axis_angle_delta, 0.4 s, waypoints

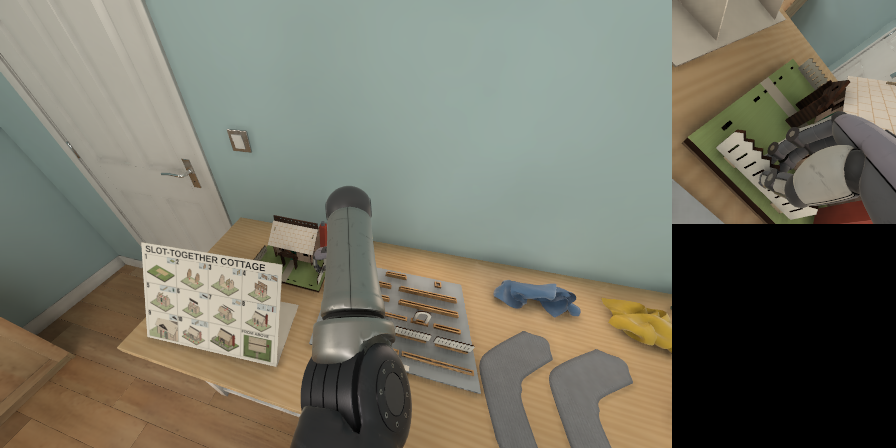R 265 -579 46, 6 4 -100, 100 0 6, 0, tips 15 34 104, 23 44 105, 8 44 104, -8 36 47. Base. Head -75 40. Camera 71 -84 711, 20 -74 -64, -96 -27 0

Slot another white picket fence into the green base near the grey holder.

position: -0.1 0.0 -1.0; rotation: 0.85 0.52 0.08 0.2; thumb: 0.1 2.6 -1.4; index: -0.7 -1.2 -0.6; middle: -0.4 -1.2 -0.7; ring: 0.0 0.0 0.0
base: 0.0 0.0 0.0
head: 0.1 0.0
